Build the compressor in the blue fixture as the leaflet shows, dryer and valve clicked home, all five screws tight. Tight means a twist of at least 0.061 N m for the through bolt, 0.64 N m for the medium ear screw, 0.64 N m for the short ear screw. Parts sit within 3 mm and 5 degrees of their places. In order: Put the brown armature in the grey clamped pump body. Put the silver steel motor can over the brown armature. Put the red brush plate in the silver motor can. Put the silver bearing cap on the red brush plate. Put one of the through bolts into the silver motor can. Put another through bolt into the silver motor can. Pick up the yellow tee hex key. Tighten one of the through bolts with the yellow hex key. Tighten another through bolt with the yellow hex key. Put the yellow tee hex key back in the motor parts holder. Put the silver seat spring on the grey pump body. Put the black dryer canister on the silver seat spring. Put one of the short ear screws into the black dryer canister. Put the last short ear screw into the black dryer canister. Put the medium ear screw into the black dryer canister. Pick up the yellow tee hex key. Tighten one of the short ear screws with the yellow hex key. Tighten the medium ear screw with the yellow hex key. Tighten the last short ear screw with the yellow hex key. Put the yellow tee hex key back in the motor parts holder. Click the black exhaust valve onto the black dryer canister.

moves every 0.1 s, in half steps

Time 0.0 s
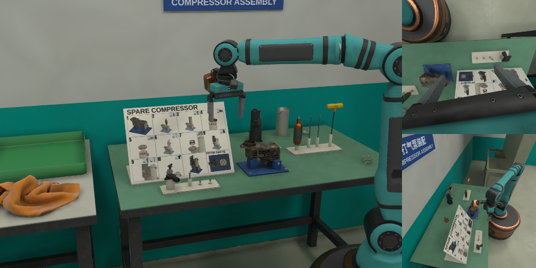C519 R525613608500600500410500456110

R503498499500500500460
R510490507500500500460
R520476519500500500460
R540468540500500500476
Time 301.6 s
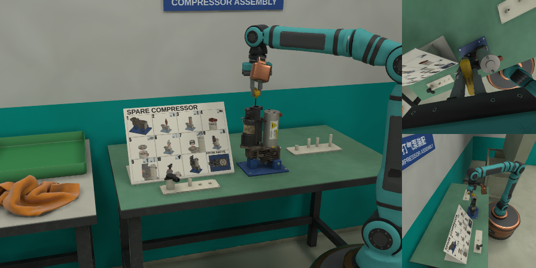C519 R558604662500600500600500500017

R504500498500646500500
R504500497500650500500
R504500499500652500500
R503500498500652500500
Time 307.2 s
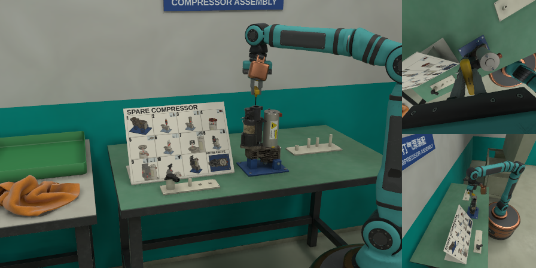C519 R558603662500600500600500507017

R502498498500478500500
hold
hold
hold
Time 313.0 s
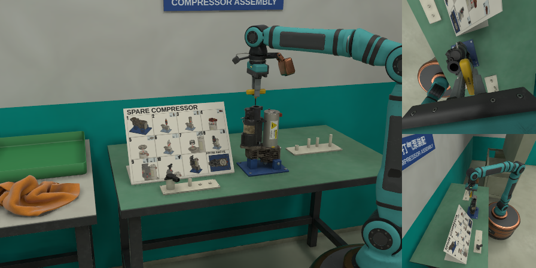C519 R558605662500600500478500597017

R504496499500490500500
R502490499500490500500
R502484499
hold
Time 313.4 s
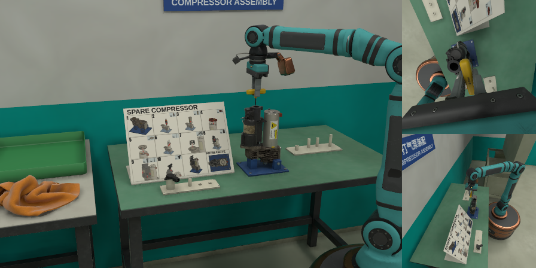C519 R558605662500600500473500596017

hold
hold
hold
hold
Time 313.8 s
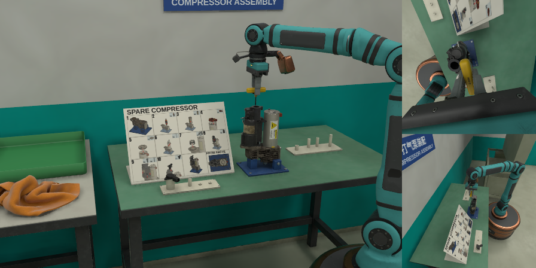C519 R558603662500600500473500596017

R505484505500498500500
R509472513500494500500
R515458527500480500500
R518450539500460500500
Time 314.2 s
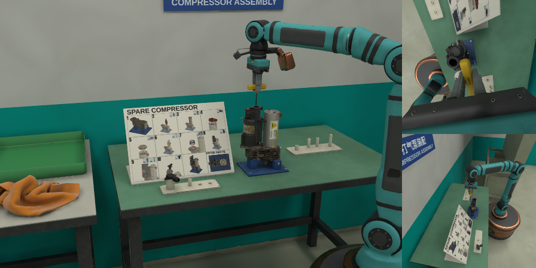C519 R559599664500600500468500595017

R515448540500436500500
R506452534502416501500
R497458521502404501500
R491462511502400501500
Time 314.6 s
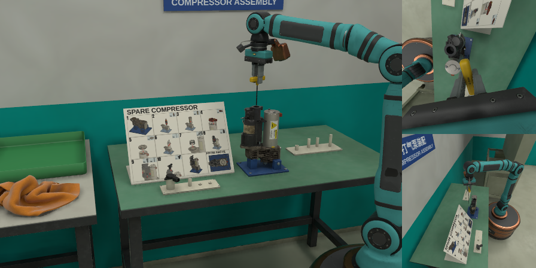C519 R559592669500600500431500573017

R486466501500398500500
R483470496500398500500
R481476494500396500500
R481478489501396502500
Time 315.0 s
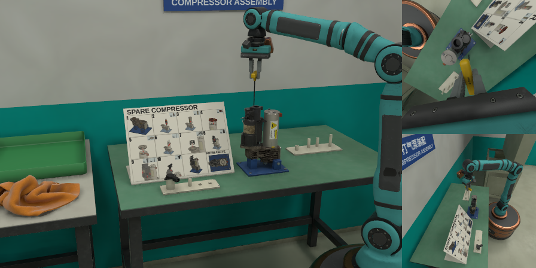C519 R557588669501600500403501526017

R481480488501396502500
R479480488500396502500
R479480487500396500500
R479482484500396500500
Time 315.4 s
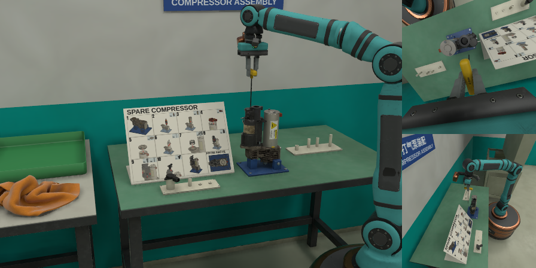C519 R554586668500600500403500478017

R479484483500396500500
R477484481499398502500
R478486481499398502500
R477488480499398502500
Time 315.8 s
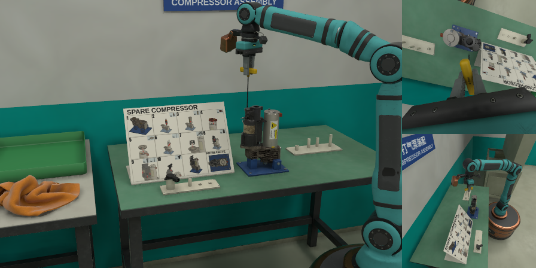C519 R549584665500600500434500425017

R477488480500396500500
R479488479500396500500
R479488480500396500500
R481490479498396501500
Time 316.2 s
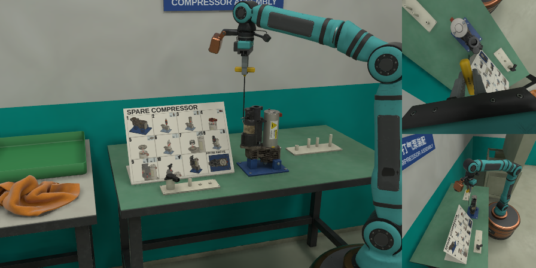C519 R546582662500600501483501401017

R480490478498396500500
R480492478498396500500
R481492477500396500500
R482494478500396500500
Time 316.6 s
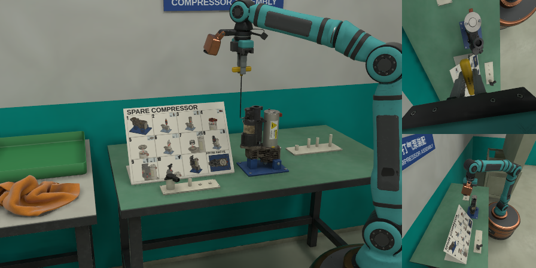C519 R542582659500600500532500405017

R482494477500396500500
R482496478500398500500
R483498479500398500500
R486498479499398501500
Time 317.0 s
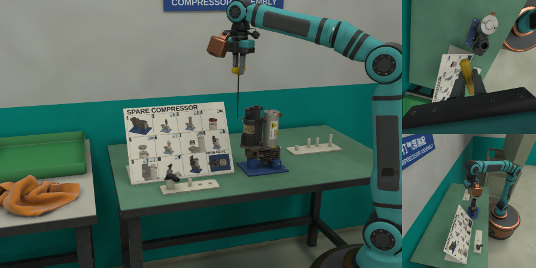C519 R539581655500600501581500441017

R488500479498396501500
R491500478500396500500
R492502477500396500500
R494504479499396498500
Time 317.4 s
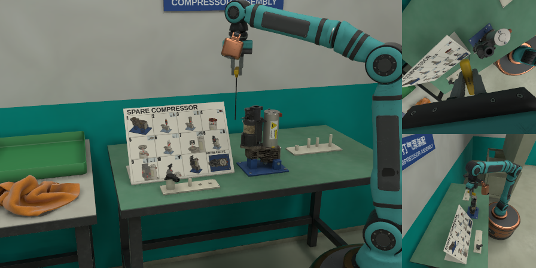C519 R537582652500600500600500493017

R499508480500398498500
R504512482500398500500
R514518484500398500500
R525524486500402500500
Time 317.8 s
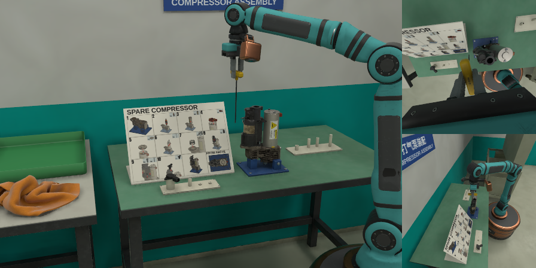C519 R537584650500600500589500546017

R540532493500418500500
R551536501500440500500
R545538504500464500500
R530536506
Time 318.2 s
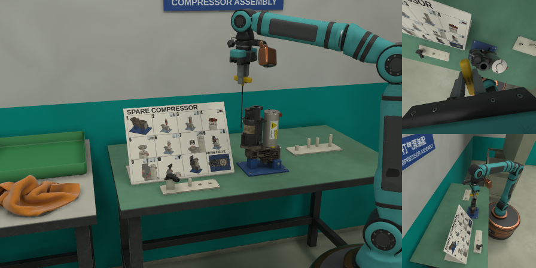C519 R543589649500600500570500571017

R516526501
R507516502
hold
hold
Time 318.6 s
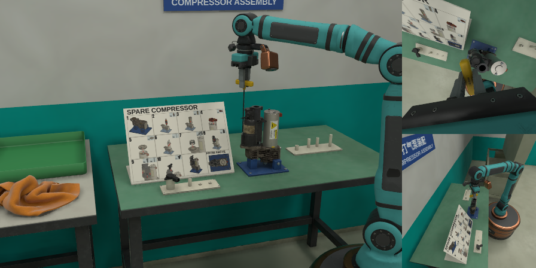C519 R545593650500600500568500573017

hold
hold
R501498499
hold
R501500499500498500500
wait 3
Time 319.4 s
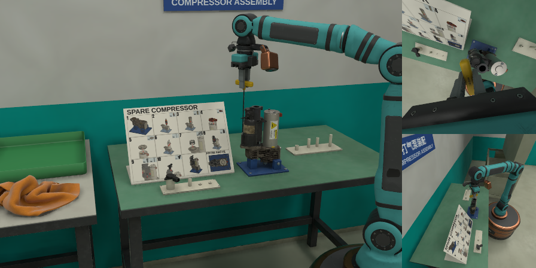C519 R544594650500600500568500574017

hold
R503498497
R503502497
R501506499
R503506500
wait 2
R501498499
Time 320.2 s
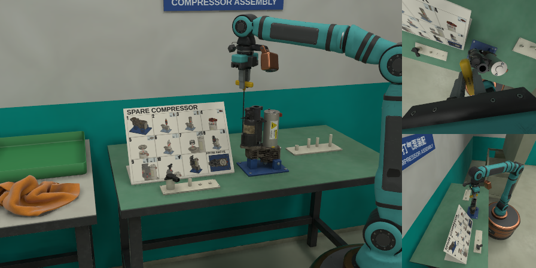C519 R545594650500600500568500574017

R500494500
R500492500
hold
hold
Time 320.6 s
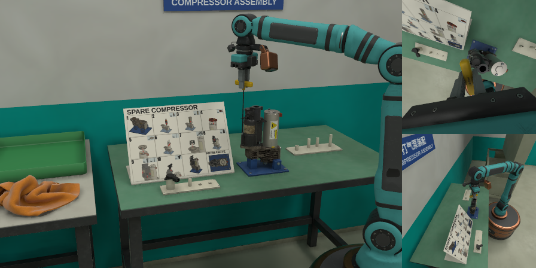C519 R544594650500600500568500574017

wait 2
R504498499
R504500499
R504504499
R503508500
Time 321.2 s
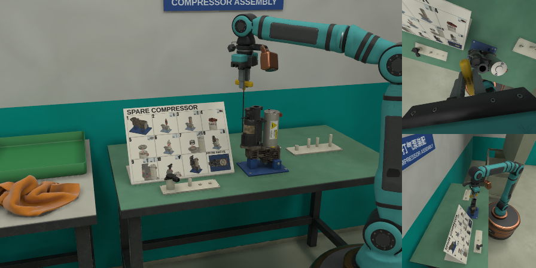C519 R544594650500600500568500574017

hold
hold
hold
hold
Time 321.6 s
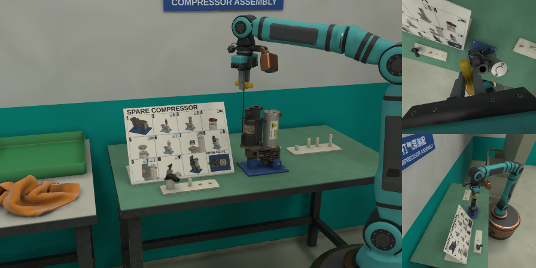C519 R544595650500600500568500574017

R504500499500548500500
R504500499500594500500
R504500499500632500500
R506500499500646500500
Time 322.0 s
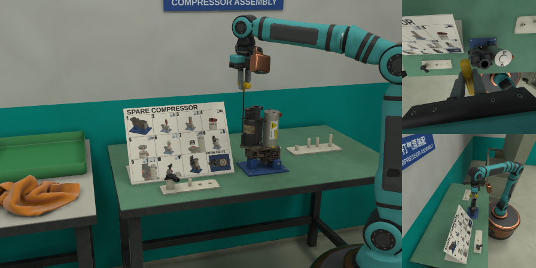C519 R544595650500600500593500536017

R504500500500650500500
R504500499500650500500
R504500498500650500500
R504500498500650500500
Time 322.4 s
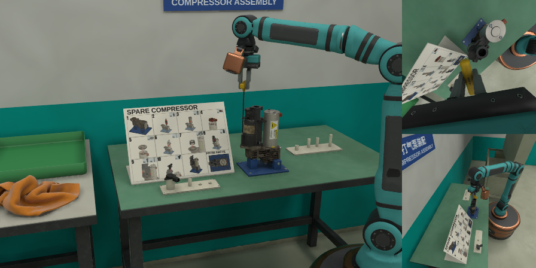C519 R544595650500600500591500459017

R504500499500650500500
R503500498500652500500
R504500499500652500500
R504500498500652500500
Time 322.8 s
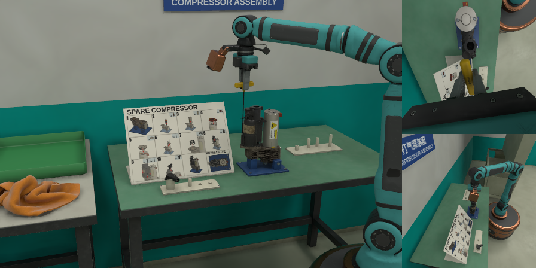C519 R545595650500600500534500406017

R504500497500650500500
R503500497500650500500
R502500498500650498500
R504500497500650498500
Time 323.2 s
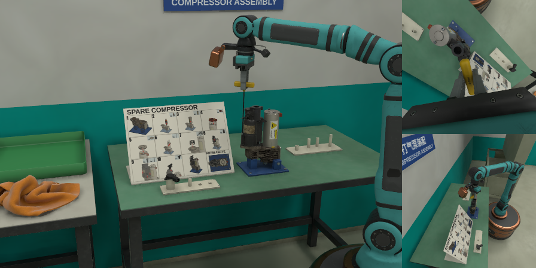C519 R545595650500600500456500410017

R504500499499652498500
R503500498502652499500
R503500497501652499500
R501500498501650498500
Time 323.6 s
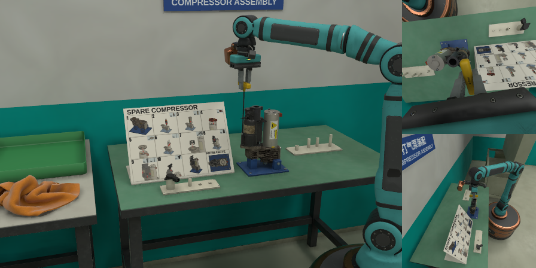C519 R545595650499600500405499469017

R503500499499650497500
R502500498498650500500
R504500500500652500500
R504500499500652498500
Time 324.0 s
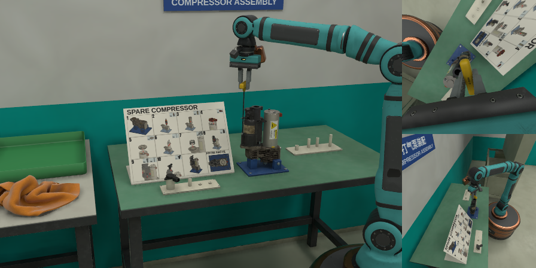C519 R545595650499600500412499547017

R502500499499652498500
R502500499499652498500
R503500500499654499500
R503500499498656499500
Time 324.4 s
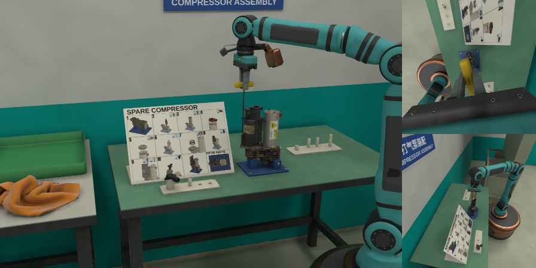C519 R544595650500600500473500596017

R503500499498652499500
R502500498498616500500
R504500498500572500500
R504500499
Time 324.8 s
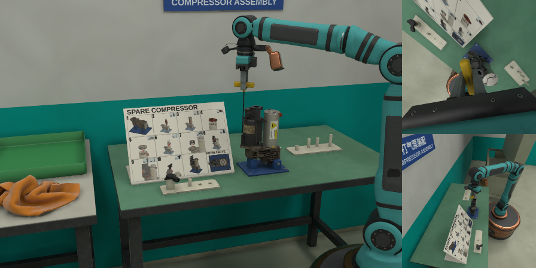C519 R544595650500600500531500595017

hold
hold
hold
R502498499
R502496499
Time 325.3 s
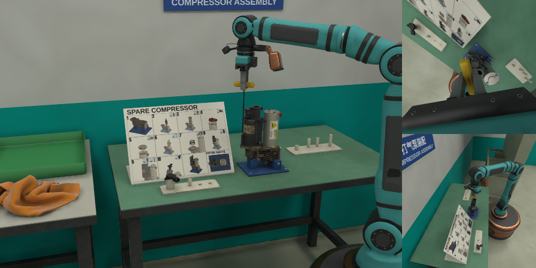C519 R545595650500600500534500594017

R502492499
R504486499500492500500
R504486499500454500500
R504488499500410500500
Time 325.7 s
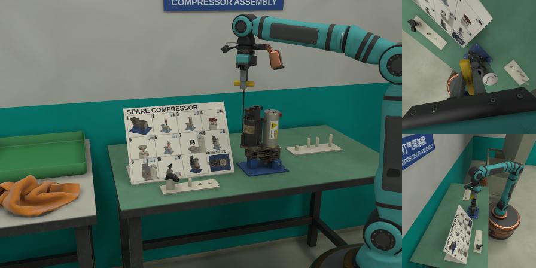C519 R545594650500600500524500597017

R502492499500374500500
R502496500500358500500
R502496500500352500500
R502496498500350500500
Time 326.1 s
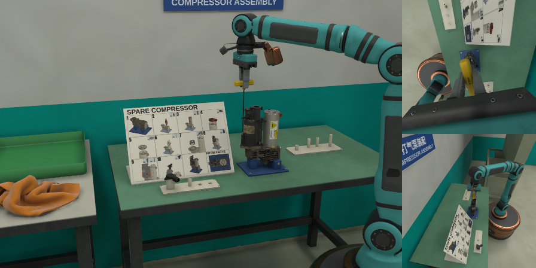C519 R544593650500600500452501588017

R503496499502350501500
R503496499502348501500
R503498497501348501500
R503498498500348500500
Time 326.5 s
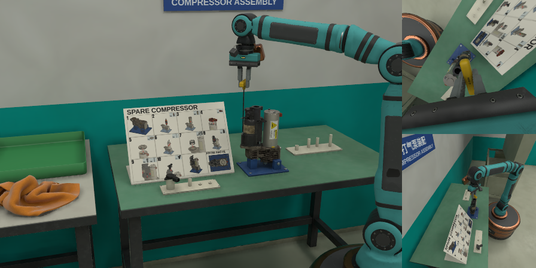C519 R544593650501600500403500526017

R503498497500350500500
R504496499500350500500
R504496500500348502500
R504496499500348502500
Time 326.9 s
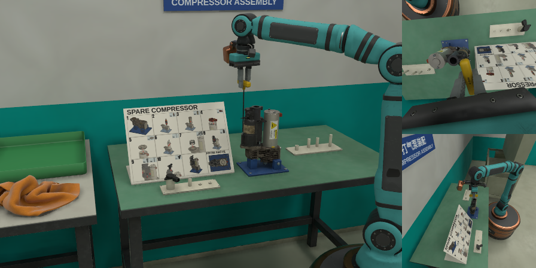C519 R544593650501600500414501448017

R503496499499348502500
R504498498500348500500
R501498499500348500500
R503498498500348500500
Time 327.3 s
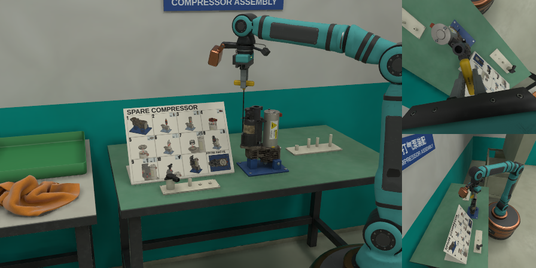C519 R544593650500600501479501402017

R504496499498350501500
R504496500498350500500
R504496500498350500500
R502498501500348500500
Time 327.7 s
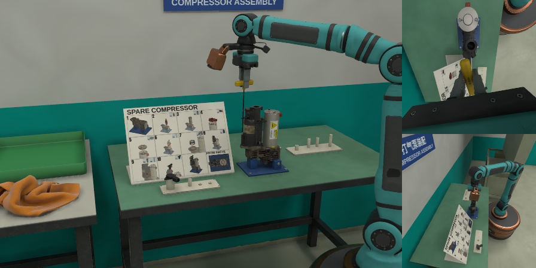C519 R544593650500600500555500417017

R503498499500348500500
R503498500500348500500
R504498499500348500500
R504498500500348500500
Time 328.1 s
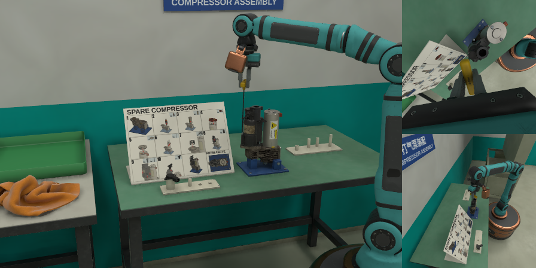C519 R545594650499600500599501483017

R504498499499376498500
R502498500500420498500
hold
hold
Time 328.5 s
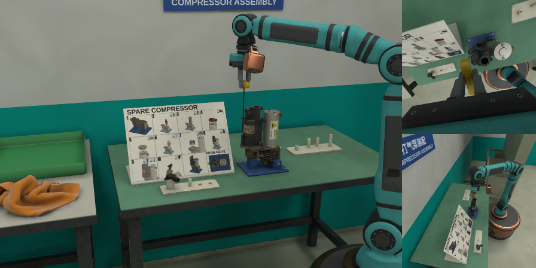C519 R545594650500600500597500526017

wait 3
R502498499
R502500499
R502504499
R502508499
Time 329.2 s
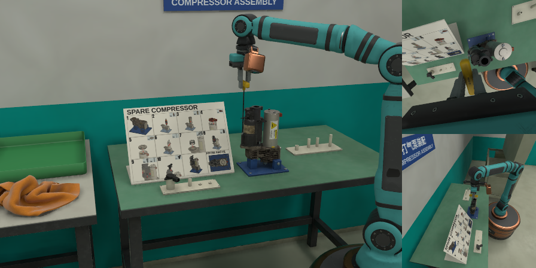C519 R544594650500600500596500528017

hold
hold
hold
R504500499500544500500
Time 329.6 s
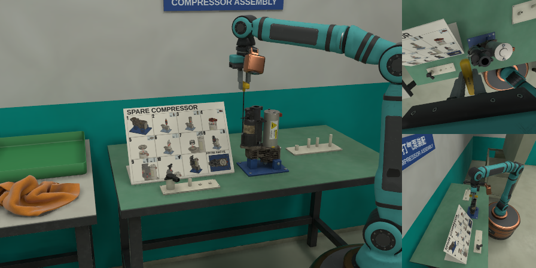C519 R544595650500600500596500527017

R504500499500590500500
R504500499500628500500
R504500498500644500500
R504500498500650500500
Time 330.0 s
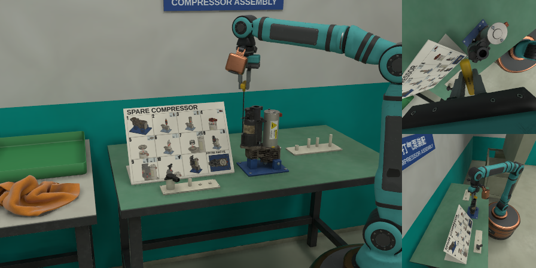C519 R545595650500600500594500465017

R504500499500652500500
R504500498500652500500
R503500498500652500500
R504500498500652500500
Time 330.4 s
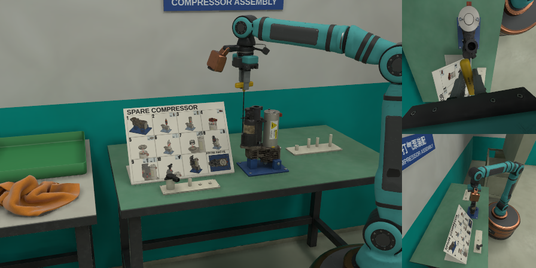C519 R545595650500600499540499408017

R504500497502654501500
R503500499500654500500
R502500498500654500500
R502500498500652498500
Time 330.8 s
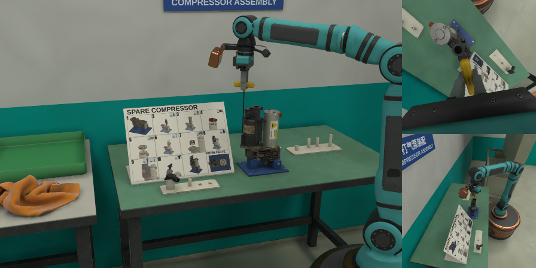C519 R545595650500600499461499408017

R502500499502652499500
R502500499502652499500
R502500499502652499500
R503500500501652498500
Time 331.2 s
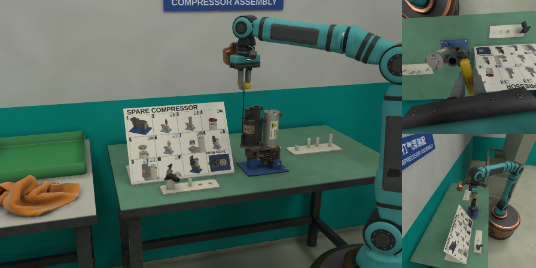C519 R544595650500600500406500465017

R503500499501652498500
R504500499500652500500
R504500500500654500500
R504500499500654498500
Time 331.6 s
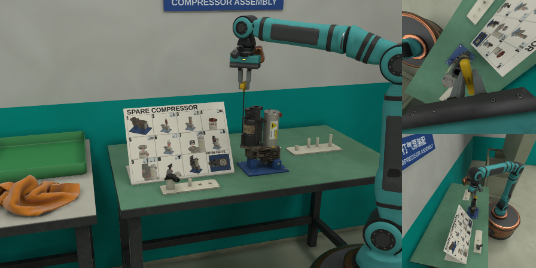C519 R545595650499600500410499543017

R502500499499654498500
R503500501499652498500
R503500500499652499500
R503500500498652499500
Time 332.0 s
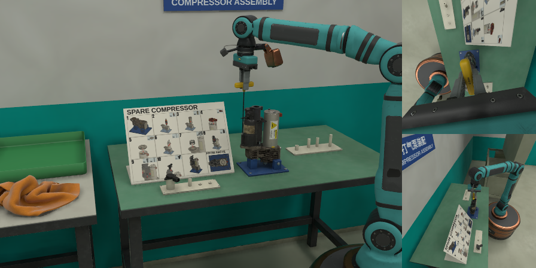C519 R545595650500600500469500595017

R503500499500652500500
R504498499500624500500
R504498500500582500500
R504494499
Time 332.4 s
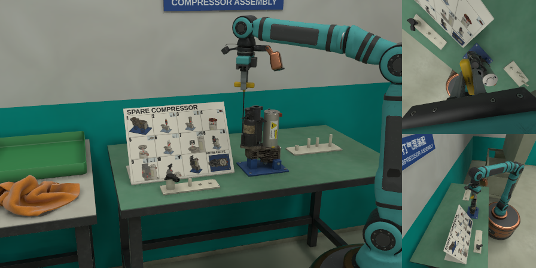C519 R545595650500600500531500595017

R504488499
R502486499500476500500
R502486499500430500500
R502492499500386500500
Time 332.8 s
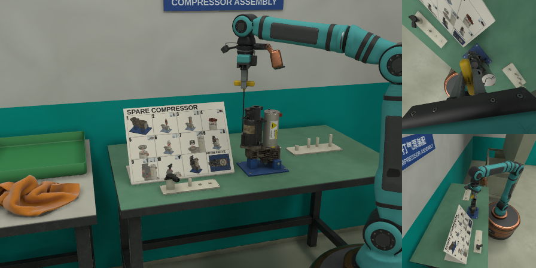C519 R545594650500600500523500597017

R501494498500362500500
R502496498500352500500
R502496498502350500500
R503498499502350501500
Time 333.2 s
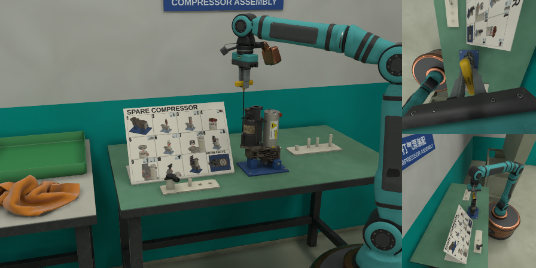C519 R544594650500600500442501581017

R503498499502350501500
R503496497500348500500
R503496498500348500500
R504496498500348500500
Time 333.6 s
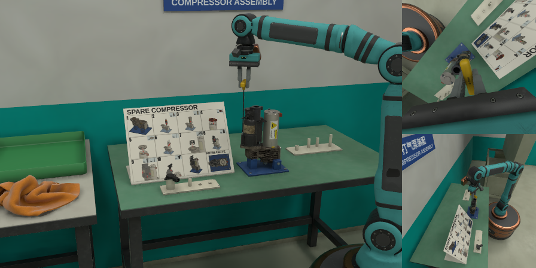C519 R544594650501600500401501514017

R504498499500348502500
R504498498500350502500
R504498499500348502500
R503496499500350500500
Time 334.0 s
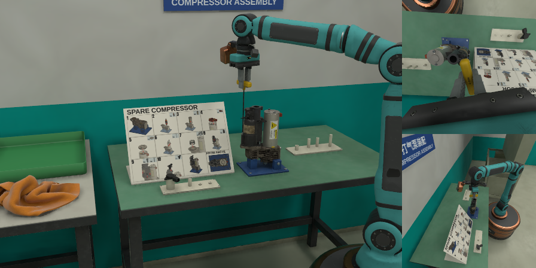C519 R544594650500600500415500447017

R503496499500348500500
R504496499500348500500
R504496499498348501500
R504496500498348501500
